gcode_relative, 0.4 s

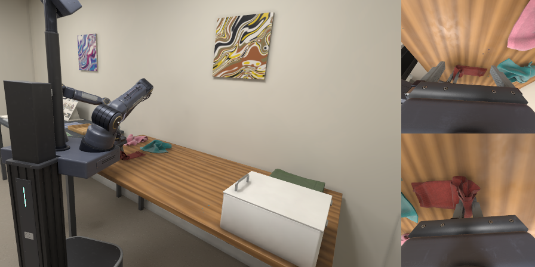R 379 -81 29, 21 -11 -97, -87 44 -24, 16. L 527 82 141, -19 -38 -91, 89 -45 0, 110. Base. Camera -897 -864 550, 96 18 -23, 21 -98 8

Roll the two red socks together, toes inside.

T1 G91 G1 X9.0 Y-4.5 Z21.8 A5.7 B10.4 C0.5 S11.3
